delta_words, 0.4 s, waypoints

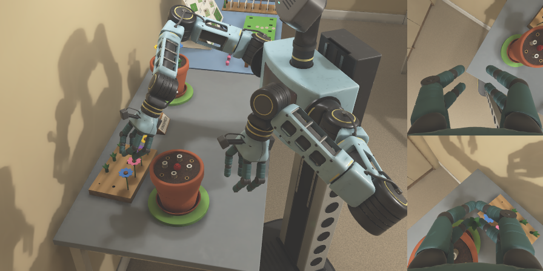R -215 814 932, -47 82 -33, -58 0 82, 0, tips 19 -5 131, 19 8 131, -19 11 131, -19 -13 131. L 88 708 714, -25 97 -8, -34 0 94, 35, tips 19 26 131, 19 -26 131, -19 -26 131, -19 26 131. Base. Camera 1038, 0 63 78, 100 0 0

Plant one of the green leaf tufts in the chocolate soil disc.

R right 80 near 34 tipaway 0t500503499i500497499m500495498r500506498 L right 0 tipaway 0 open 1t500500500i500500500m500500500r500500500 B500499500
